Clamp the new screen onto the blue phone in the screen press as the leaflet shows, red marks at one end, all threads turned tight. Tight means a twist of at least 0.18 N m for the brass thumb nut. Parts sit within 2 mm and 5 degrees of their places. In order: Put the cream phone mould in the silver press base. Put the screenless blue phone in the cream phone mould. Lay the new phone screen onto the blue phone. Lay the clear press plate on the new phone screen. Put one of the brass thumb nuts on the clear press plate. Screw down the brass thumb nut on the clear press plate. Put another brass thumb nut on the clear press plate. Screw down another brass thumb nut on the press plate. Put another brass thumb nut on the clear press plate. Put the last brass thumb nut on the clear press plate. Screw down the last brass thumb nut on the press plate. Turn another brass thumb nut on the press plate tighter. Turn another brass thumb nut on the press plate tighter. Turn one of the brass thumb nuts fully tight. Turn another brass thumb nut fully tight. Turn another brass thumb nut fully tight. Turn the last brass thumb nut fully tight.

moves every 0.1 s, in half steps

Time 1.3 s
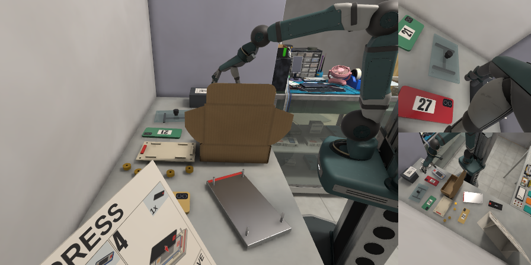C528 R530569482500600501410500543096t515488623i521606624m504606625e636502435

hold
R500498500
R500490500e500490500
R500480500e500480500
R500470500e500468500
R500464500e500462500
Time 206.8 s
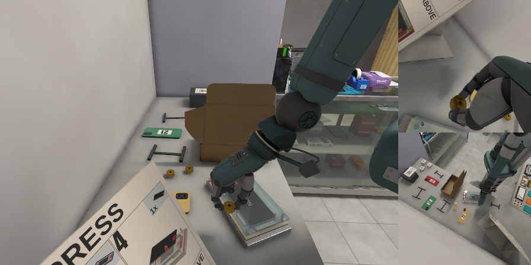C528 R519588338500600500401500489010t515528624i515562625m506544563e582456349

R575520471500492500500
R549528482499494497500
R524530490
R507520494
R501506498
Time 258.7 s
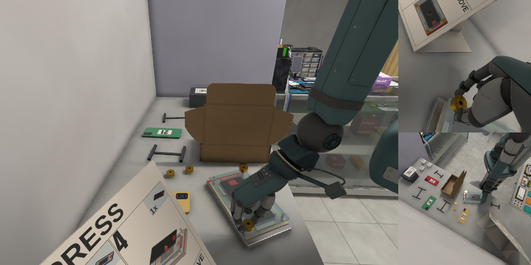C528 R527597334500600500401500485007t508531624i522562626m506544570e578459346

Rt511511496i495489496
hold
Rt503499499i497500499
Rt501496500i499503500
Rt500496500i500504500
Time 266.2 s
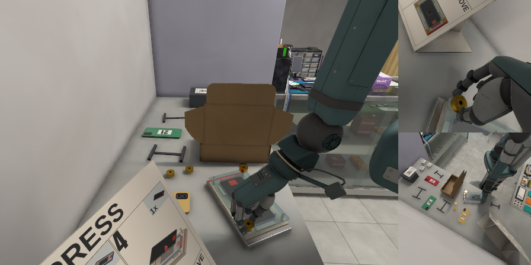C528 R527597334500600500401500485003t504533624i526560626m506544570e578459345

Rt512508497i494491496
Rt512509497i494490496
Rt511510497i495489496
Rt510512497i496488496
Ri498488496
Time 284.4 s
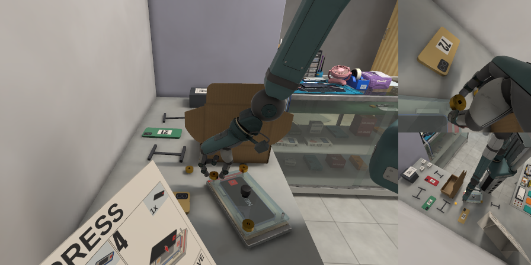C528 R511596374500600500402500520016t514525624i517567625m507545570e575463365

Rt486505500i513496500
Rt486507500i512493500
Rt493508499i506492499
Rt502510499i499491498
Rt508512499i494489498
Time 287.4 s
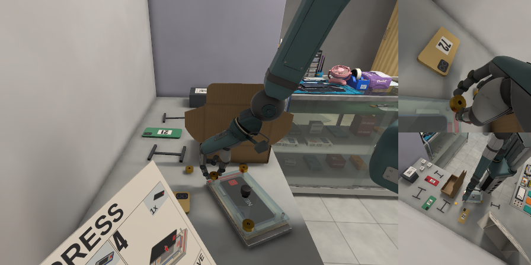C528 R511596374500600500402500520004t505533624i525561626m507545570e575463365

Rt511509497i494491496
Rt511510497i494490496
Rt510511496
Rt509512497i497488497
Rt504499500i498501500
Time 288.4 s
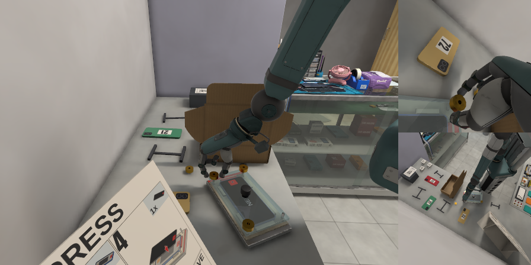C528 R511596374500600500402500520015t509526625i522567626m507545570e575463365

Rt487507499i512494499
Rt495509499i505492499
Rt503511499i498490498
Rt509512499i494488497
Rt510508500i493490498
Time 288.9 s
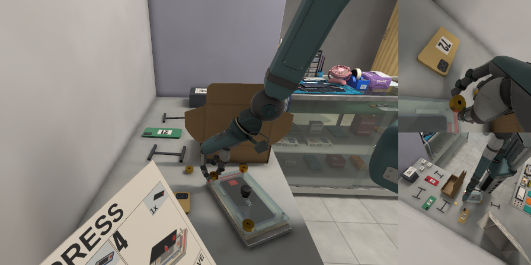C528 R511596374500600500402500520001t502536624i529559625m507545570e575463365

Rt510507499i494491497
Ri494491497
Rt510507498i494491496
Rt511508498i494491496
Rt512508497i494491496
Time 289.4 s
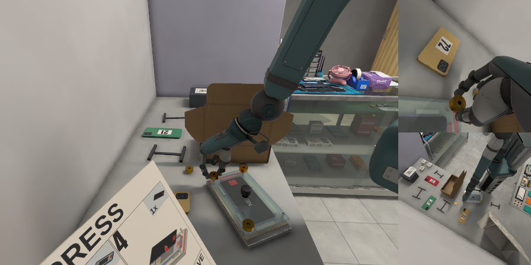C528 R511596374500600500402500520006t506532624i523562626m507545570e575463365

Rt512509497i495490496
Rt511510497i495489496
Rt510511497
Rt505499500i497500500
Rt503497500i499503500
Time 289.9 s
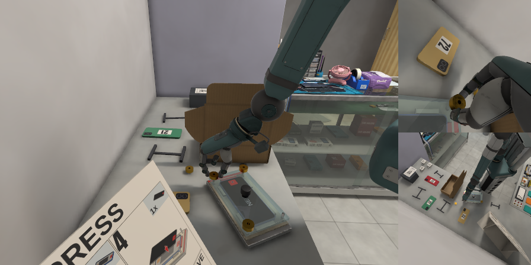C528 R511596375500600500402500520011t513529625i515564626m507545570e574463365

Rt503495500i500504500
Rt499497500i502503500
Rt493499500i508501500
Rt487504500i512497500
Rt486507500i513493500
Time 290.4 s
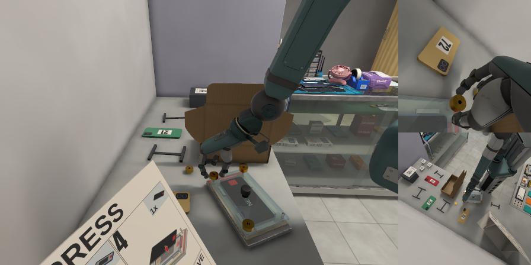C528 R511596374500600500402500520013t505527625i525566626m507545570e575463365

Rt492508499i508492499
Rt500510499i501491498
Rt507511499i495489498
Rt509512499i493488497
Rt510507499i494490497
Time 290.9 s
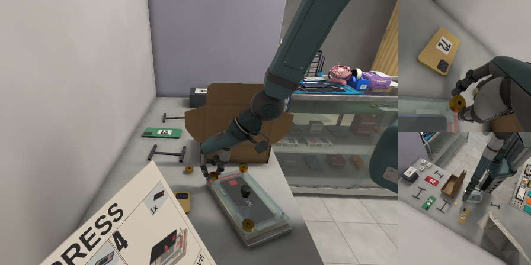C528 R511596374500600500402500520001t502536624i528559626m507545570e575463365

Rt510506499i494491496
Rt511506498
Rt511507498i494491496
Rt511508497i494490496
Rt512508497i494490496
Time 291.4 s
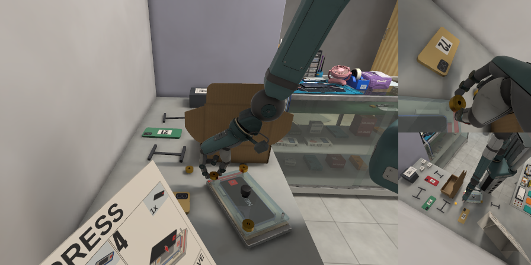C528 R511596374500600500402500520007t507532624i522563626m507545570e574463365

Ri495489496
Rt510511497i496488496
Rt508512497
Rt503499500i498501500
Rt501496500i499504500
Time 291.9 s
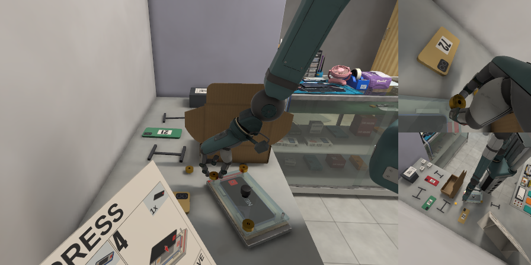C528 R511596374500600500402500520010t515529624i515564626m507545570e574463365

Rt500496500i501504500
Rt495498500i505502500
Rt489501500i511499500
Rt486505500i514495500
Rt489508500i511493500
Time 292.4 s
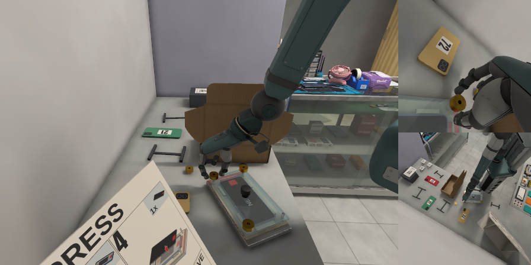C528 R511596374500600500402500520013t505527625i526566626m507545570e575463365

Rt496509499i503492499
Rt504511499i496489498
Rt509512498i493488496
Rt510507499i494491497
hold
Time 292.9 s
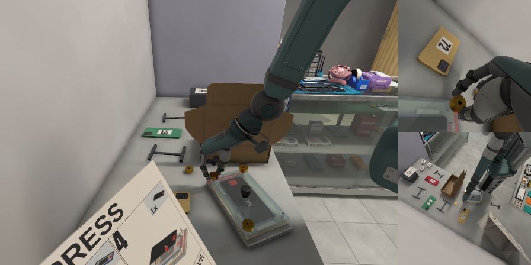C528 R511596374500600500402500520001t503536624i527559626m507545570e574463365

Rt510506499
Rt510507499i495491497
Rt511507498i494491496
Rt512508497i494491496
Ri494490496
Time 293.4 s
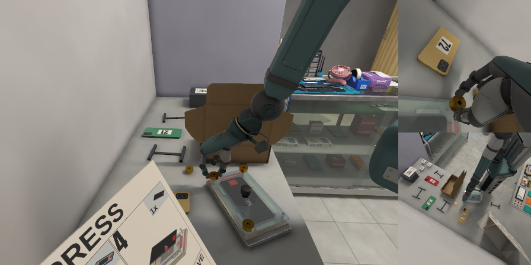C528 R511596374500600500402500520007t509531624i521562626m507545570e575463365

Rt510510496i495489496
Rt509511496
Rt504499500i497501500
Rt502497500i499504500
Rt501496500i500505500
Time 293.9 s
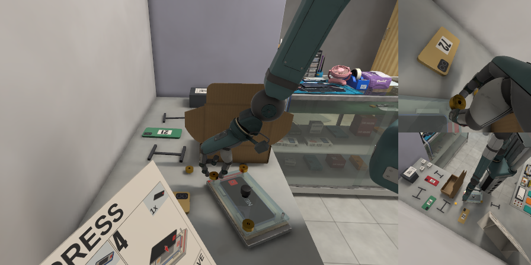C528 R511596374500600500402500520013t515527624i515566626m507545570e574463365

Rt497497500i503503500
Rt492500500i509500500
Rt487504500i513496500
Rt487507500i513493500
Rt493508500i507492500
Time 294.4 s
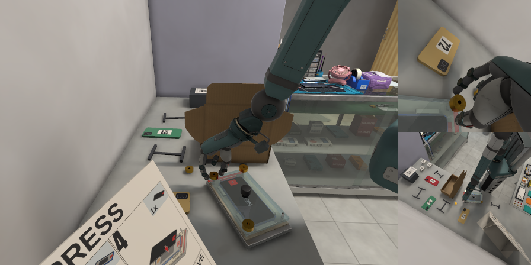C528 R511596374500600500402500520011t502528624i528564626m507545570e575463365

Rt501510499i499490498
Rt508512499i494488497
Rt509511498i493488496
Rt509506499i494491497
Rt510506499
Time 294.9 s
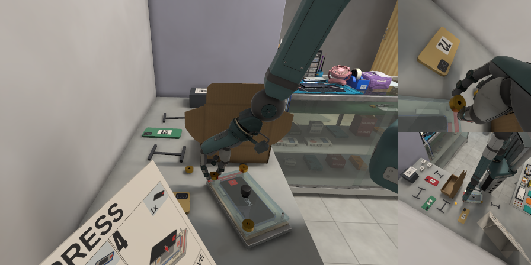C528 R511596374500600500402500520001t503536624i528559626m507545570e575463365

Rt510506499i494492497
Rt511507498i494492496
Rt511508497i493491496
Rt511509497i494490496
Rt511510497i495490496
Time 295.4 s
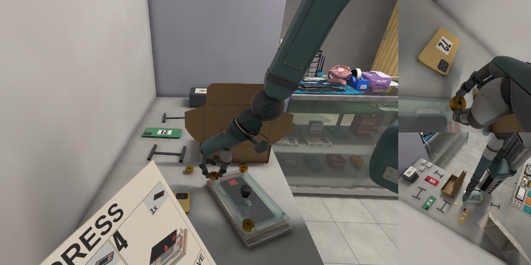C528 R511596374500600500402500520009t510530624i519563626m507545570e574463365

Ri497489496
Rt508513496
Rt503498500i498502500
R500500500t502496500i499505500
Rt500496500i501504500
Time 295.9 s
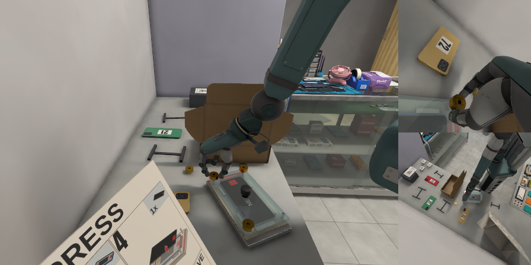C528 R511596374500600500402500520014t515526625i515566625m507545570e574463365

Rt494499500i506502500
Rt488503500i512497500
Rt486507500i514494500
Rt490508499i509493499
Rt498509499i502492499
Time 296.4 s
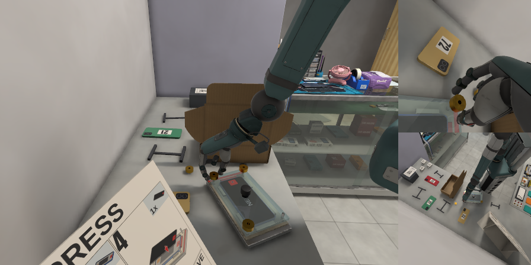C528 R511596374500600500402500520006t500532624i530561625m507545570e574463365

Rt506511499i496489498
Rt509512499i493488497
Rt510507499i494490497
Ri495491497
Rt511506499i495491497
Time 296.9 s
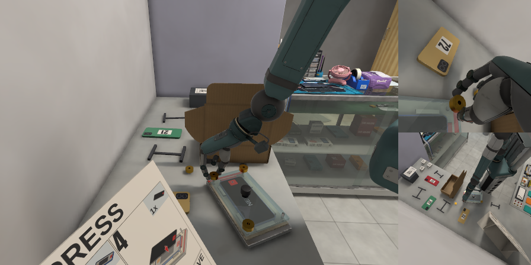C528 R511596374500600500402500520002t503535624i527560626m507545570e574463365

Rt511507498i494491496
Rt512508498i494491496
Rt512508497i494490496
Rt512509497i495490496
Ri496489496
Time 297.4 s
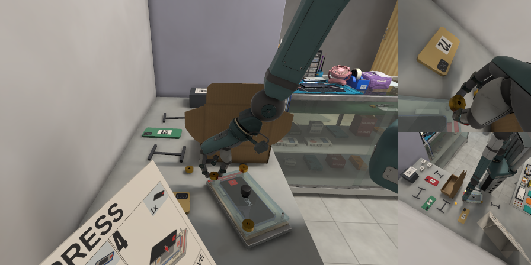C528 R511596375500600500402500520008t510530624i518563626m507545570e574463365

Rt510512497
Rt504499500i497501500
Rt503496500i498504500
Rt502495500i500504500
Rt497497500i504503500
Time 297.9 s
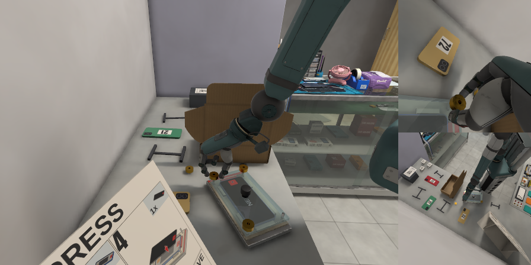C528 R511596374500600500402500520015t515526624i515567626m507545570e574463365

Rt491501500i510499500
Rt486505500i513495500
Rt487507500i512493500
Rt494508499i505492499
Rt503511499i498490498
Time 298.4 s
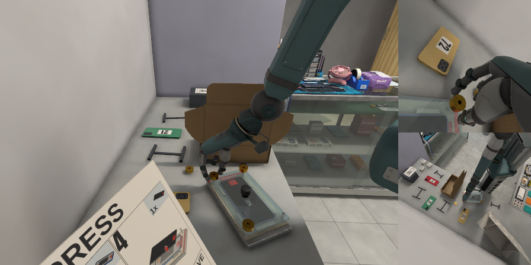C528 R511596374500600500402500520005t499533624i530560625m507545570e574463365

Rt510512499i494488497
Rt511508499i494490497
hold
Rt510506499i494491497
Rt510506498i494491496
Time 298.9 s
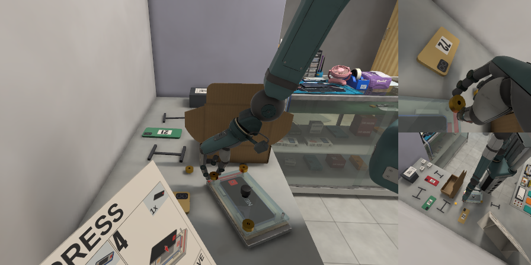C528 R511596375500600500402500520003t504535624i526560626m507545570e574463365

Rt511507498i493491496
Rt512508498
Rt512509497i495490496
Rt512510497i496489496
Ri496489496
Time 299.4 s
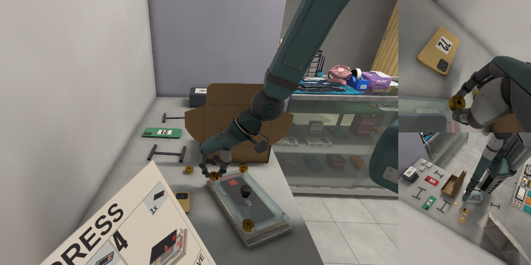C528 R511596375500600500402500520008t510531624i518563626m507545570e574463366

Rt505499500i496500500
Rt504497500i498503500
Rt503495500i500504500
Rt500496500i503503500
Rt493499500i508501500
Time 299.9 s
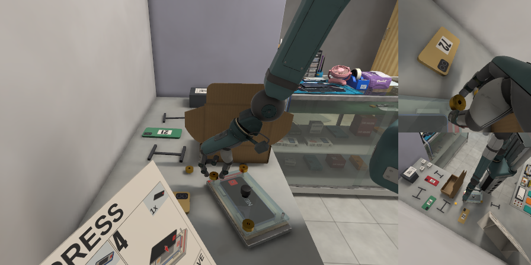C528 R511596374500600500402500520016t514525624i517567626m507545570e574463365

Rt487504500i512497500
Rt486507500i513494500
Rt492508499i508492499
Rt500509499i500491498
Rt507512499i495489497
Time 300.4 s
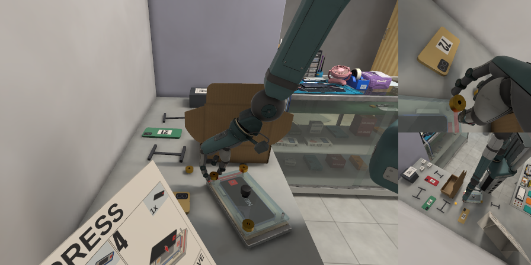C528 R511596374500600500402500520002t501535624i530560625m507545570e574463365

Rt509512499i493488497
Rt510507500i495490498
Rt510506499i495491497
Rt510506498i494491496
Rt511507498i493491496
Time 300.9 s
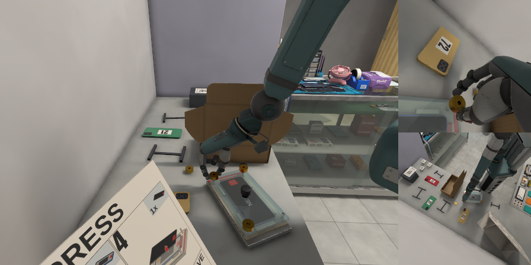C528 R511596374500600500402500520004t504534624i526561626m507545570e574463365

Rt511508498i493490496
Rt511508497i494490496
Rt511510497i495489496
Rt510511496i496488496
hold
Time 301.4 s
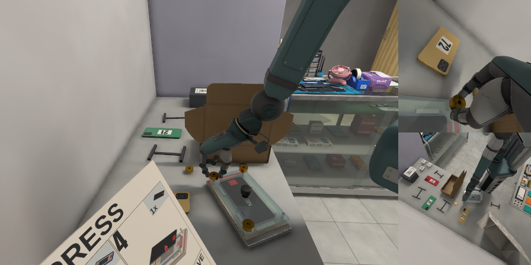C528 R511596374500600500402500520009t513530625i517563626m507545570e574463365

Rt502498500i498501500
Rt501496500i500504500
Rt499496500i501504500
Rt495498500i506502500
Rt489501500i511499500
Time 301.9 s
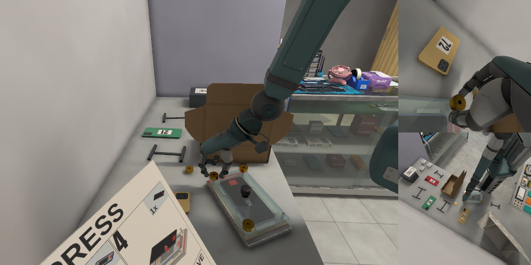C528 R511596374500600500402500520015t512526624i519567626m507545570e574463365

Rt486506500i513495500
Rt489508500i510493500
Rt496509499i503492499
Rt505511499i497490498
Rt509512498i494488496
